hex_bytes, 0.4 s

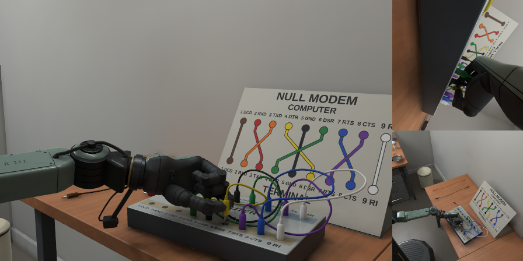R 59 250 658, 80 26 -54, 57 -5 82, 0, tips 19 44 129, 25 66 132, 8 54 76, -13 52 67. Base. Camera 326, 0 17 99, 100 0 0

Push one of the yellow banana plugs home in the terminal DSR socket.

79B7EC7F7800800800FFF8068147F48077E77EE800800800800800800800800800
